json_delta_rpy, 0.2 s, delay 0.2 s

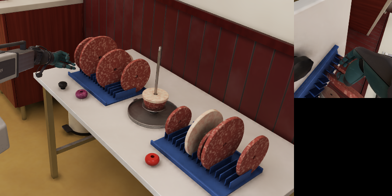R 793 222 79, 61 -69 -39, 68 70 -19, 27, tips 15 27 121, 24 69 123, 7 69 123, -8 32 78, -19 33 70. Base. Camera -418 -869 886, 76 40 -52, 51 -86 7

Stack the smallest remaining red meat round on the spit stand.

{"arm": {"position": {"x": 11.1, "y": -4.5, "z": 0.2}}}
